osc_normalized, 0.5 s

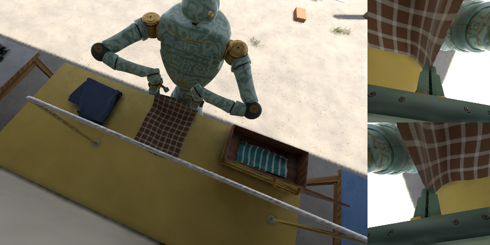R 276 -136 116, -7 0 -100, 100 1 -7, 2. L 278 133 112, -7 1 -100, -100 0 7, 2. Base. Camera 813 196 1073, -39 -9 -92, -36 93 6

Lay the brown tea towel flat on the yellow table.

[0.208, 0.004, 0.023, 0.000, 0.000, 0.000, 0.92, 0.207, -0.002, 0.028, 0.000, 0.000, 0.000, 0.90, 0.000, 0.000, 0.000]
